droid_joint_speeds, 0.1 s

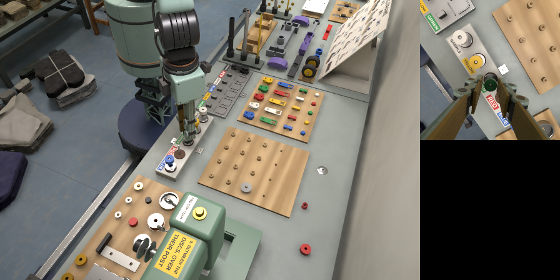R joints 48 42 119 1 19 -99, 473 -493 865, 0 0 -100, 77 -64 0, 33. Torso joints 149. Base. Camera 817 -1062 1590, -27 59 -76, 91 42 0

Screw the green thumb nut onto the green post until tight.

[0.00, 0.00, -0.01, 0.00, 0.01, -1.53, 0.81, 0.000, 0.000, 0.000, 0.00]
